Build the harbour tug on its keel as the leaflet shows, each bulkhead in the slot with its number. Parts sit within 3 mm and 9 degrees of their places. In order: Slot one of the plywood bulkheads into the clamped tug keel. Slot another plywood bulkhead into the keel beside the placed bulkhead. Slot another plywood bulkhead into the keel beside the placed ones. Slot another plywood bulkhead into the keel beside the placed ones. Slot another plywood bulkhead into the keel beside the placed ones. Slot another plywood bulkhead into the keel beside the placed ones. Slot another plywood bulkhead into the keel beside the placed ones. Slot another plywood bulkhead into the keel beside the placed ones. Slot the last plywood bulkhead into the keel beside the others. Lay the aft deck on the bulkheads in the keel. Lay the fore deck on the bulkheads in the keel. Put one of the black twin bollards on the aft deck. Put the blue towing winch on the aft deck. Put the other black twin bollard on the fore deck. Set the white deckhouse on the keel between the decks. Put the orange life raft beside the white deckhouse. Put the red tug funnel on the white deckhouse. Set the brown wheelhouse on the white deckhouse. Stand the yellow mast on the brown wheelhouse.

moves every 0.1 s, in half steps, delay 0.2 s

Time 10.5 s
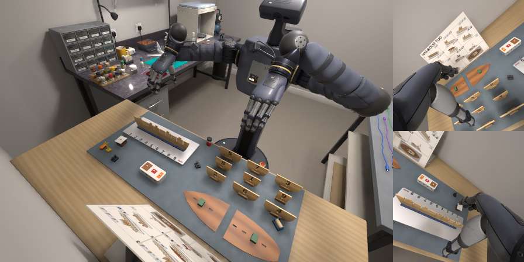C542 R467598431500600500439500421096t515488623i521606624m504606625r487607622l472604602e465592517 L546584366500600500561500579096t515512623i521394624m504394625r487393622l472396602e634568371

hold
B500500497
B500500490
B500500480
B500500470
R497500503 L497500503 B500500460
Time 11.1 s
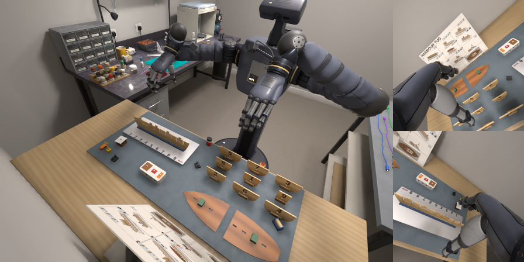C542 R466598433500600500437500422096t515488623i521606624m504606625r487607622l472604602e465592519 L544584367500600500563500578096t515512623i521394624m504394625r487393622l472396602e633568371

L497500503 B500500451
R499500504 B500500444
L498498502 B500500437
B500500431
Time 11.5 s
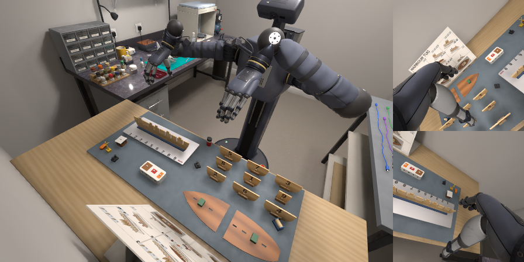C542 R458598452500600500428500431096t515488623i521606624m504606625r487607622l472604602e468592534 L527584376500600500572500569096t515512623i521394624m504394625r487393622l472396602e618569368

B500500427
B500500423
B500500421
R502498502 B500500420
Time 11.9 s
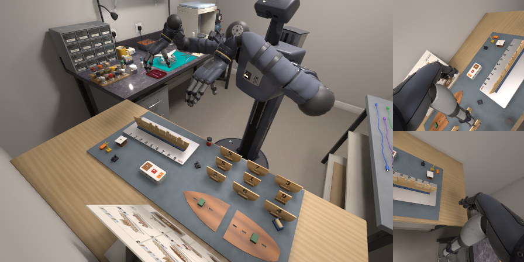C542 R451598484500600500415500447096t515488623i521606624m504606625r487607622l472604602e478592561 L502584394500600500585500553096t515512623i521394624m504394625r487393622l472396602e590568368

B500500420
B500500421
R500500500 B500500424
B500500428
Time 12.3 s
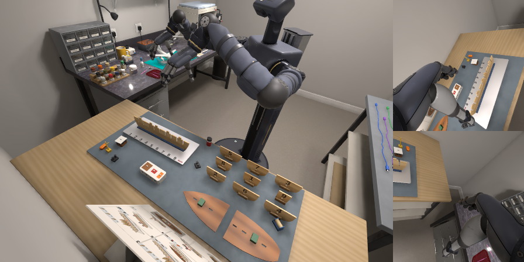C542 R452598521500600500405500469096t515488623i521606624m504606625r487607622l472604602e497592590 L480584422500600500595500531096t515512623i521394624m504394625r487393622l472396602e559568375

B500500434
B500500440
B500500447
B500500455
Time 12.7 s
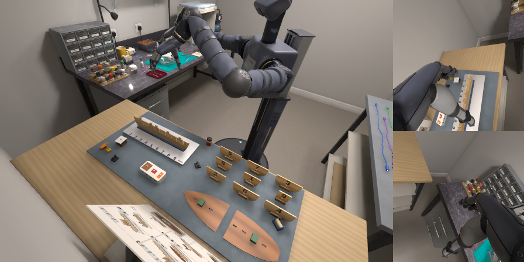C542 R459598553500600500400500490096t515488623i521606624m504606625r487607622l472604602e519592611 L466584450500600500600500510096t515512623i521394624m504394625r487393622l472396602e533568388

R501500496 B500500465
L501500496 B500500474
R499498496 B500500484
R499498496 L501500496
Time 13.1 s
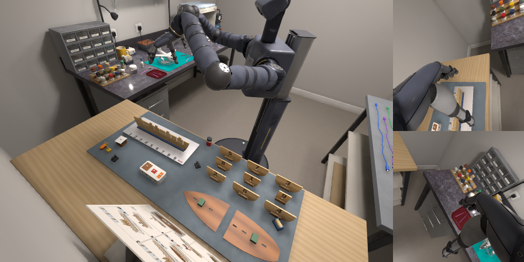C542 R467598570500600500400500503096t515488623i521606624m504606625r487607622l472604602e535592621 L461584468500600500600500497096t515512623i521394624m504394625r487393622l472396602e518568399

B506500499
B517500500
B530500500
R489506502 B541500500
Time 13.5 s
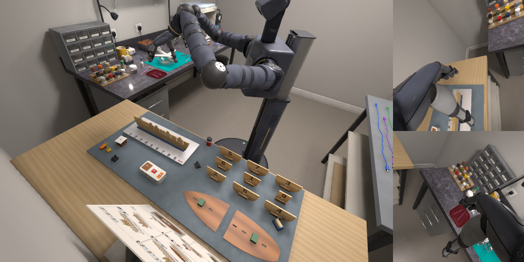C542 R468598572500600500400500505096t515488623i521606624m504606625r487607622l472604602e537592623 L459583470500600500600500495096t515512623i521394624m504394625r487393622l472396602e514568401

B550500500
L496504499 B556500500
B561500499
B564500499
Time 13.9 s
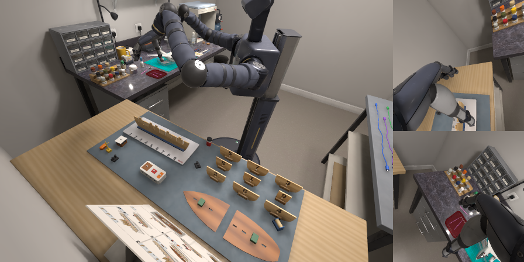C542 R445598574500600500400500505096t515488623i521606624m504606625r487607622l472604602e515592624 L436584471500600500600500495096t515512623i521394624m504394625r487393622l472396602e491569402

B565500499
B562500499
B557500499
B549500499
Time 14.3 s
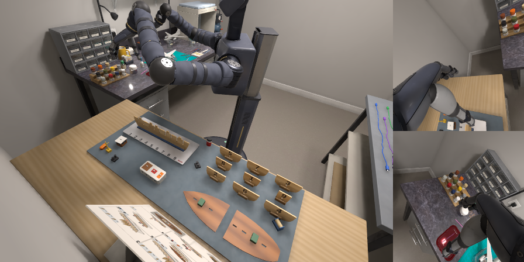C542 R420598575500600500400500505096t515488623i521606624m504606625r487607622l472604602e494592625 L412584473500600500600500495096t515512623i521394624m504394625r487393622l472396602e470569403

B540500499
B530500500
B518500500
B507500501
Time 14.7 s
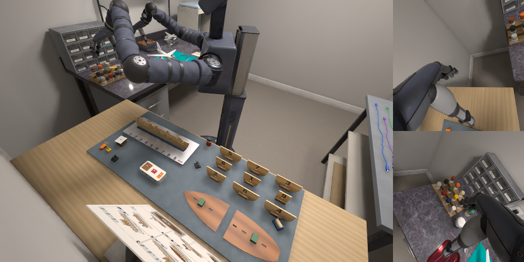C542 R400599577500600500400500505096t515488623i521606624m504606625r487607622l472604602e472592627 L391584474500600500600500494096t515512623i521394624m504394625r487393622l472396602e448569405

B500500506
B499500514
B499500523
L497502497 B500500532
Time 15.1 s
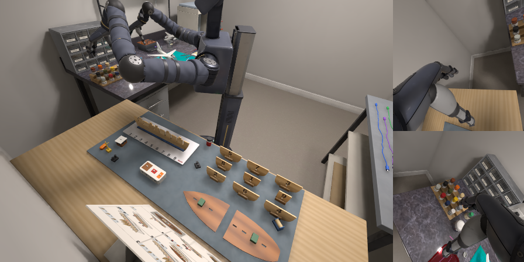C542 R397598576500600500400500504096t515488623i521606624m504606625r487607622l472604602e467592626 L389584473500600500600500496096t515512623i521394624m504394625r487393622l472396602e444569404

R497502497 L497502495 B500500540
B500500547
R503498497 B500500554
L502498498 B500500560
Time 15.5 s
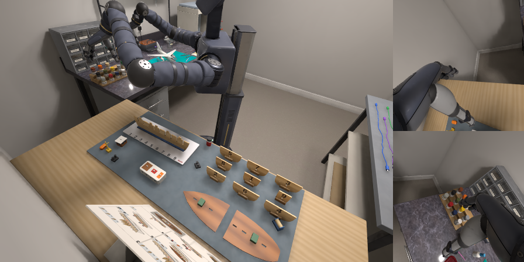C542 R390599561500600500400500494096t515488623i521606624m504606625r487607622l472604602e456592620 L393584458500600500600500506096t515512623i521394624m504394625r487393622l472396602e453569397

R498500498 B500500566
L500500498 B500500571
R500498498 B500500575
B500500578
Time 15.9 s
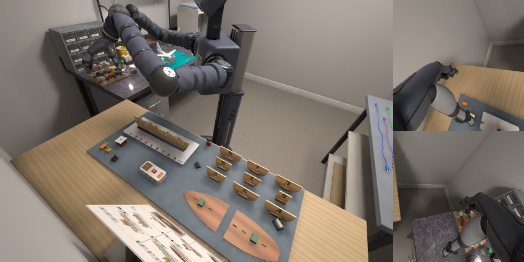C542 R382599533500600500403500475096t515488623i521606624m504606625r487607622l472604602e437592605 L404584433500600500597500524096t515512623i521394624m504394625r487393622l472396602e474569384

B500500580
B500500581
B500500582
B500500582
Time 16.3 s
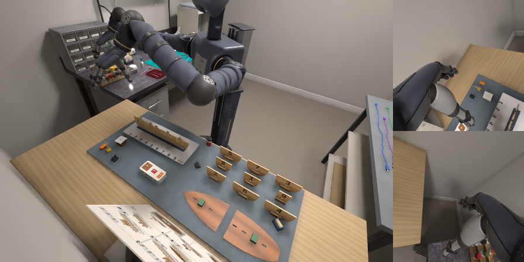C542 R379598497500600500412500453096t515488623i521606624m504606625r487607622l472604602e416592579 L425584405500600500588500547096t515512623i521394624m504394625r487393622l472396602e503569374

B500500581
B500500578
B500500574
B500500570
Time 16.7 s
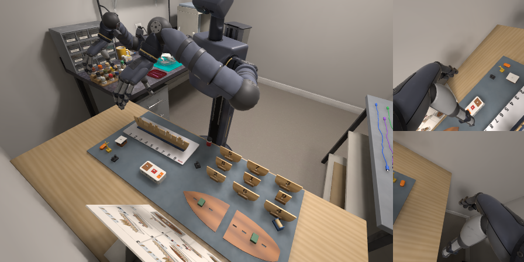C542 R385598460500600500426500433096t515488623i521606624m504606625r487607622l472604602e400592549 L452584381500600500574500567096t515512623i521394624m504394625r487393622l472396602e536569371

B500500565
B500500560
B500500553
R500500502 B500500546
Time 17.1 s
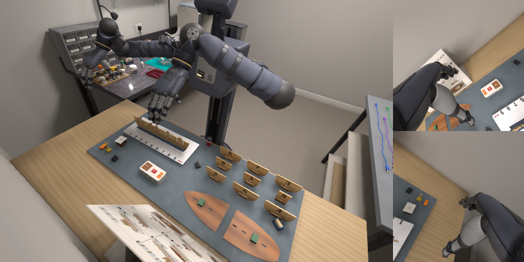C542 R398598430500600500441500419096t515488623i521606624m504606625r487607622l472604602e394592520 L479584368500600500559500581096t515512623i521394624m504394625r487393622l472396602e564569375

B500500538
L498500502 B500500530
B500500522
R497500503 L498500502 B500500513
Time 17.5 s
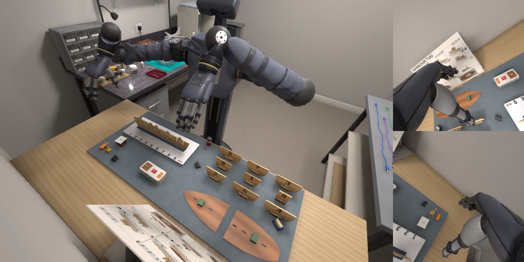C542 R409598413500600500452500412096t515488623i521606624m504606625r487607622l472604602e393592500 L498584362500600500548500588096t515512623i521394624m504394625r487393622l472396602e582569381

hold
L498498502
hold
hold
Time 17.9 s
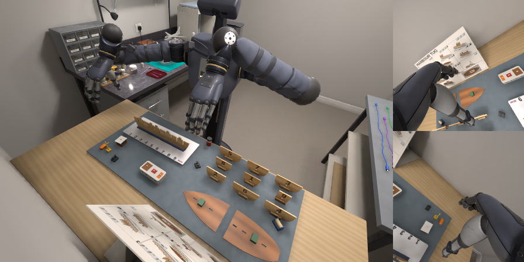C542 R411598410500600500455500411096t515488623i521606624m504606625r487607622l472604602e393592494 L502584361500600500545500589096t515512623i521394624m504394625r487393622l472396602e587569383

hold
hold
Lr500502501
Li501500500m501500500r500525500l501510505
Li502500500m502500500r501555484l504540505
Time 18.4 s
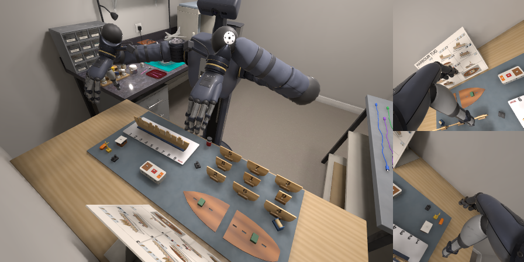C542 R411598410500600500455500411096t515488623i521606624m504606625r487607622l472604602e393592494 L502584361500600500545500589096t515512623i521394624m504394625r487393622l472396602e587569383

Lr502560458l507562484
Li502500500r502540445l506553458
Lr501514461l503527455
Lr501502483l501505474
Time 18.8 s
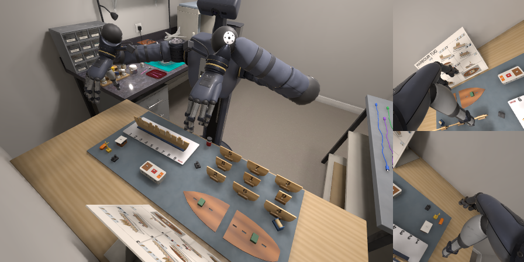C542 R411598410500600500455500411096t515488623i521606624m504606625r487607622l472604602e393592494 L502584361500600500545500589096t515512623i523395624m506394625r488446606l476435607e587569383

Lr501500496l500499490
R497502497 L502502500t500495501i500508501m500505500l500499495
R484508490 L515512499t500488501i500515501m500512500r500500499
R467518480 L530528494498502502500i500514501m500512500
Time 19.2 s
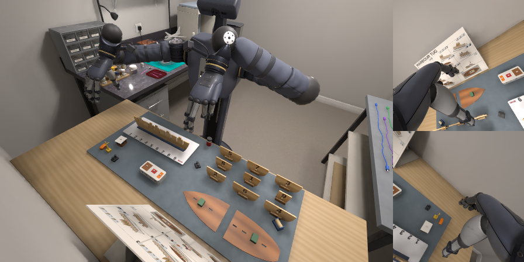C542 R411598410500600500455500411096t515488623i521606624m504606625r487607622l472604602e393592494 L502584361500600500545500589096t515512623i524395624m506394625r490460567l479462563e587569383

R442532467 L556550490498504502500t500487500i500511500m500512500
R428540457 L577568486498504502500t500487500i500511500m500512500
R440536464 L589578485497504503500t500486500i500511500m500512500
R462524477 L593582486495506503500t500487500i500511500m500512500
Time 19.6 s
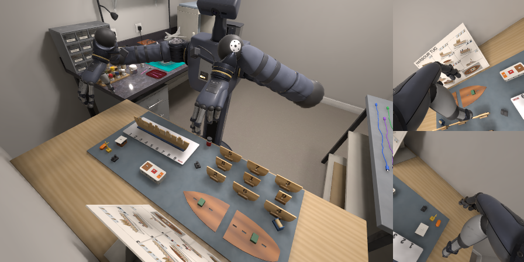C542 R404602405500600500455500411096t515488623i521606624m504606625r487607622l472604602e393594494 L508590360499600499546501589076t515500624i524410626m506407625r490460566l478461559e595573384

R482512490 L595582486496506501500t500488500i500512500m500512500
L593582486496504501500t500490500i500512500m500512500
L591584486497504503500t500491500i500511500m500512500
L591584486497506503500t500491500m500507500
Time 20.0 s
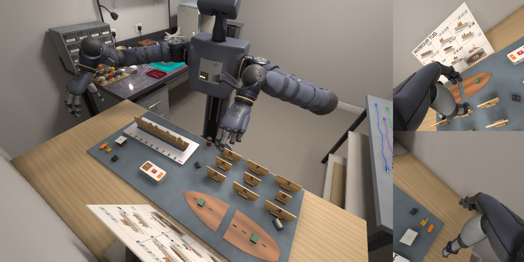C542 R394608400500600500455500411096t515488623i521606624m504606625r487607622l472604602e394596493 L528608357498600495549505587045t515484624i524424626m506422625r490460566l478461559e618584393

L591584486495506503500t500496500m500505500
L591584488495504503500t500497500m500504500
L585582488498504502500t500500499i500502500m500501500
L576574488498504502500t500495499i500504499m500503499r500500499l501500499
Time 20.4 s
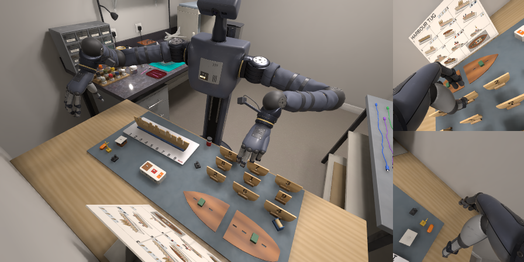C542 R394608400500600500455500411096t515488623i521606624m504606625r487607622l472604602e394596493 L548626354495600493553509585024t515473624i524435626m506433625r490460566l478461559e637589410

L556556490498502502500t500498500i500500499m500501500r500499500l501500500
L534536495498502502500t500496499i500502499m500503499r500500499
L515516497t501492498i499503499m500505498r500500497l500499498
L504504499t501489497i499505499m500506498r500500497l501500497
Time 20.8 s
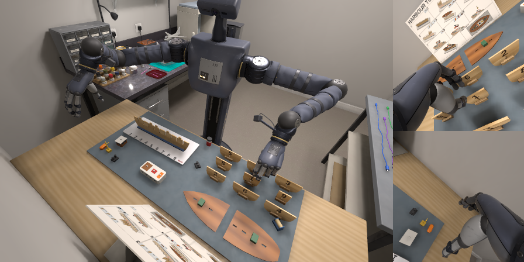C542 R395608400500600500455500411096t515488623i521606624m504606625r487607622l472604602e394596493 L565642352493599491555511583018t515470624i524437625m506436625r490460566l479461559e647587423

Lt501492498m500504499r500500497l501500497
Lt499506502i501496501m501496502r500500502l500500502
L498504500r500500502l500500502
L498520502
